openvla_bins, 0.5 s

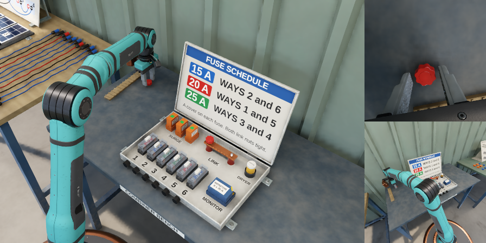R -155 -190 1645, 2 71 70, -60 56 -56, 42. Camera 1032, -1 -71 -70

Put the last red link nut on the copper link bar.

128 130 129 128 128 128 96
